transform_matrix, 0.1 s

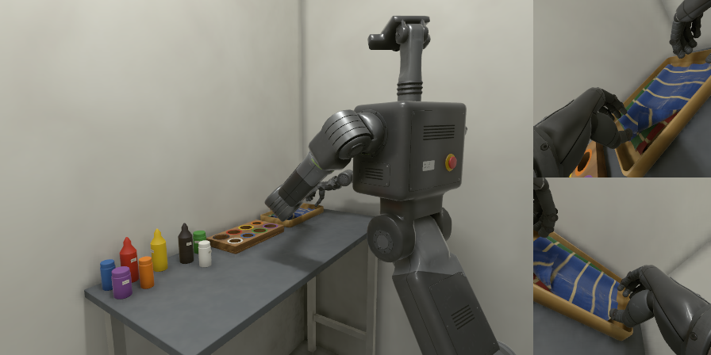R 666 -222 68, 40 14 -91, 86 29 42, 35, tips 17 19 125, 21 72 125, 4 66 125, -13 67 122, -28 69 109. L 616 -22 65, 41 -2 -91, -91 3 -41, 29, tips 15 -25 124, 21 -69 125, 4 -69 125, -13 -69 122, -28 -71 110. Base. Camera -572 827 448, 84 -53 -16, -54 -84 -3
right matrix: -0.324 0.856 0.402 0.666 0.946 0.295 0.135 -0.222 -0.003 0.424 -0.906 0.068; gripper: 0.035; thumb: 0.017 0.019 0.125; index: 0.021 0.072 0.125; middle: 0.004 0.066 0.125; ring: -0.013 0.067 0.122; little: -0.028 0.069 0.109
left matrix: -0.036 -0.910 0.413 0.616 -0.999 0.031 -0.018 -0.022 0.003 -0.413 -0.911 0.065; gripper: 0.029; thumb: 0.015 -0.025 0.124; index: 0.021 -0.069 0.125; middle: 0.004 -0.069 0.125; ring: -0.013 -0.069 0.122; little: -0.028 -0.071 0.110
base: 0.000 0.000 0.000

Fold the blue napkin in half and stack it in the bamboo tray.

right matrix: -0.324 0.862 0.391 0.659 0.946 0.296 0.133 -0.222 -0.001 0.413 -0.911 0.078; gripper: 0.034; thumb: 0.015 0.021 0.124; middle: 0.004 0.071 0.125; ring: -0.013 0.072 0.122; little: -0.028 0.074 0.109
left matrix: -0.035 -0.915 0.402 0.607 -0.999 0.029 -0.020 -0.024 0.007 -0.402 -0.916 0.074; gripper: 0.033; thumb: 0.015 -0.023 0.124; index: 0.021 -0.071 0.125; middle: 0.004 -0.071 0.125; ring: -0.013 -0.072 0.122; little: -0.027 -0.074 0.110
